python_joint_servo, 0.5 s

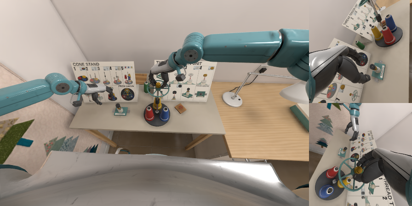R joints 97 27 -103 101 86 -43 11, 447 1 1164, 0 -1 -100, 41 91 -1, 27, tips 16 27 124, 24 68 125, 7 68 125. L joints 50 73 -69 110 75 -39 -5, 423 302 1051, 0 0 -100, -76 65 0, 52, tips 15 -13 125, 23 -80 126, 6 -81 125. Torso joints 489. Base. Head 3 56. Camera 93 3 1534, 55 3 -83, 5 -100 0
right.servo_j([1.701, 0.472, -1.801, 1.764, 1.507, -0.742, 0.194])
right.gripper.move(0.027)
right.move_thumb(0.016, 0.027, 0.124)
right.move_index(0.024, 0.068, 0.125)
right.move_middle(0.007, 0.068, 0.125)
left.servo_j([0.876, 1.272, -1.212, 1.919, 1.313, -0.681, -0.083])
left.gripper.move(0.052)
left.move_thumb(0.015, -0.013, 0.125)
left.move_index(0.023, -0.080, 0.126)
left.move_middle(0.006, -0.081, 0.125)
torso.move(0.489)
base.move(0.000, 0.000, 0.000)
head.move(0.050, 0.986)

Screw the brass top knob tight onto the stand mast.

right.servo_j([1.527, 0.299, -1.565, 1.274, 2.083, -1.220, -1.126])
right.gripper.move(0.026)
right.move_thumb(0.016, 0.027, 0.125)
left.servo_j([0.874, 1.271, -1.213, 1.916, 1.313, -0.678, -0.086])
left.move_thumb(0.015, -0.013, 0.124)
torso.move(0.491)
